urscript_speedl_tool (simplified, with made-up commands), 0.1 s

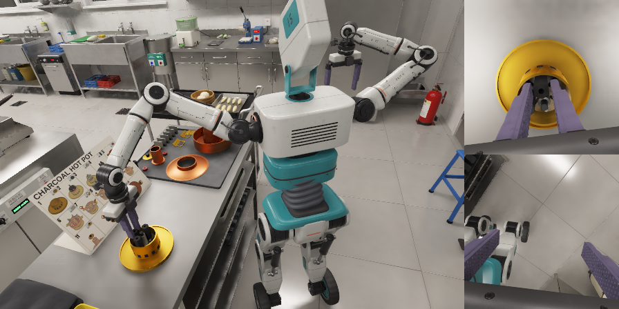R 465 530 1244, 0 100 0, 98 0 21, 128. L -419 764 665, 0 100 0, 25 0 97, 29. Base. Camera 859, -5 57 82, 100 8 0

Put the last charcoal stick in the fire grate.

right: speedl(in_tool([0.000, 0.000, 0.000, 0.00, 0.00, 0.00]), a=5)
right: rq_move(0)
left: speedl(in_tool([0.001, 0.001, -0.111, 0.00, 0.00, 0.00]), a=5)
left: rq_move(198)
set_base([0.000, 0.000, 0.00])
